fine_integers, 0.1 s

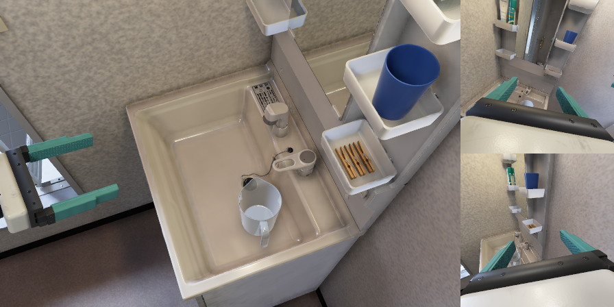R 344 -264 1285, 93 24 -28, 31 -92 24, 110. L 387 233 1300, 78 -55 -31, -56 -83 4, 96. Camera 204 -92 1915, 42 21 -88, 43 -91 -1
34362,-26405,128470,-24347,-6307,-18774,11000,38716,23313,130033,21865,-6388,15603,9600

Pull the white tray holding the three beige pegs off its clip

34320,-26408,128439,-24344,-6305,-18780,11000,41090,20274,129068,21655,-7437,14011,8798
